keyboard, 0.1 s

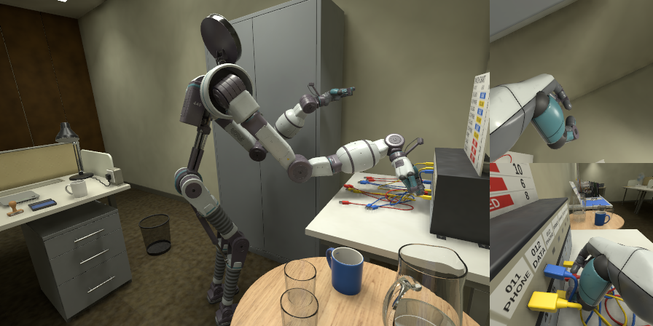R 693 408 918, 41 82 -39, -70 1 -71, 0, tips 22 43 132, 27 72 136, 9 56 78. L 591 -29 1351, 79 -18 -59, -60 0 -80, 7, tips 24 -39 133, 26 -78 135, 9 -54 93. Base. Camera 1251, -2 24 97, 100 7 0

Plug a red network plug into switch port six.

R> d1 e1 L> x1
